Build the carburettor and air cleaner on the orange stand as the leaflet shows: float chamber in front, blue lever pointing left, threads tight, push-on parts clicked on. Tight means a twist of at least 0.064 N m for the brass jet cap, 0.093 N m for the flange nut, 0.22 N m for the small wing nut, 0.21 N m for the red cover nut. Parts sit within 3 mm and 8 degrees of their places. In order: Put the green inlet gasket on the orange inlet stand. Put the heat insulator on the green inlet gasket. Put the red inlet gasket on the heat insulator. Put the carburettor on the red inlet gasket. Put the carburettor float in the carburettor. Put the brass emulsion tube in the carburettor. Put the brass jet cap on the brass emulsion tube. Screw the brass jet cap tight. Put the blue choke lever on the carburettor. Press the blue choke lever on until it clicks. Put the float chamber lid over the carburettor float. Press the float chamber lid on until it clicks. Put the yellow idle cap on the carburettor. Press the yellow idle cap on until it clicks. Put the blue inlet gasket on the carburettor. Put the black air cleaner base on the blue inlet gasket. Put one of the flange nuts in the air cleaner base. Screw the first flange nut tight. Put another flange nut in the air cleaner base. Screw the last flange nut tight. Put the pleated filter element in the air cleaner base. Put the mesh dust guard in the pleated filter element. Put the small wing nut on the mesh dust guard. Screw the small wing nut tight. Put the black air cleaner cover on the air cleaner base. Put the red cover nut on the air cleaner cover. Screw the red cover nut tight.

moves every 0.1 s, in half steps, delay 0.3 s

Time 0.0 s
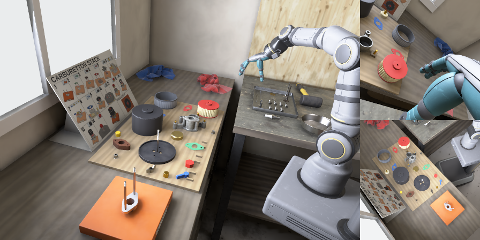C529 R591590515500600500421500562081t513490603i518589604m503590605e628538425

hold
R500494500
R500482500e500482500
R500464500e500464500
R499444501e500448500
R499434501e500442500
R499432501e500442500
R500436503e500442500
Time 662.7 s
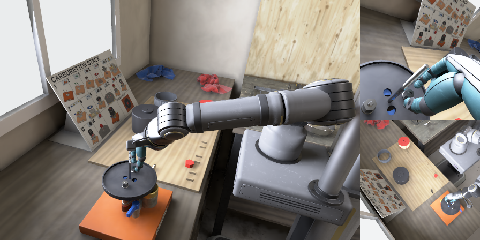C529 R485612385484598493460500591012t513522605i513557606m506536562e583550367

hold
Rt499500500
Rt504502500i499504500m500500501
Rt525514496i500518500m499502515
Rt540530485i501544491m497529540
Rt538544472i507551483m497573534
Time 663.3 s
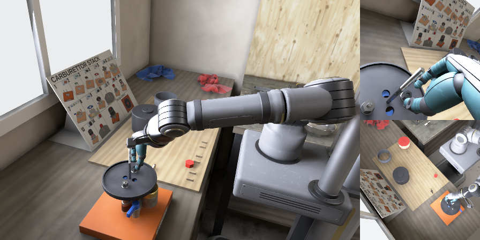C529 R485610385484598493460500591012t513522605i513557606m506536562e583550368

Rt516549463i508539481m499588507
Rt497539468i507520486m501566484
Rt490523481i504509492m501522488
Rt496508493i501502499m501503497
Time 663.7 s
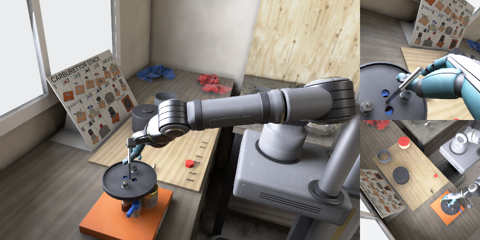C529 R485611385484598493460500591019t551548594i514596600m503562603e583550368

Rt497495504i495480514m500478513
Rt494482511i493452523m500441510
Rt484470510i494432516m501419482
Rt474462501i498443504m502437460
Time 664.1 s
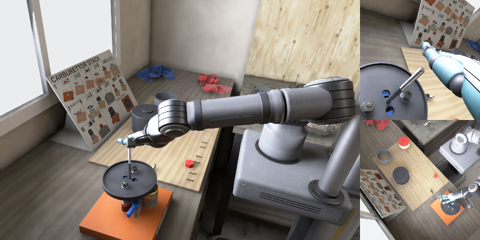C529 R485610385484598493460500591022t551585563i521617586m503623592e583550368

Rt475468495i500467497m502471462
R500504494t484477496m501494480
Ri500497499
Ri500498500
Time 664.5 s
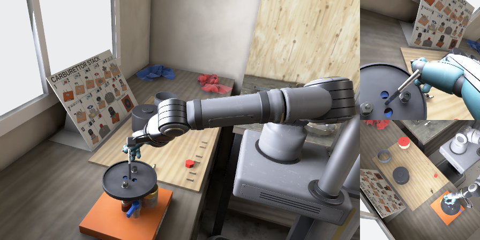C529 R485610386484598493460500592000t535561572i514553608m504543583e583549368

Rt498498499e496490506
Re492474518
Re488460529
Re487456533
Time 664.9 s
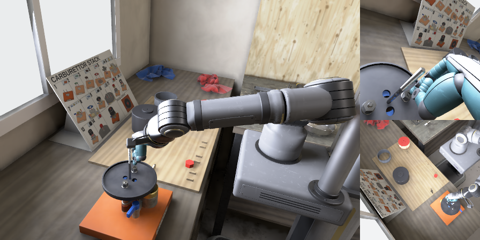C529 R485611384484598493460500591000t519539568i514542605m505537563e583550368

R499498503502494499500
R500500500504488500500
R501500497509482501500
R502500495510478505500
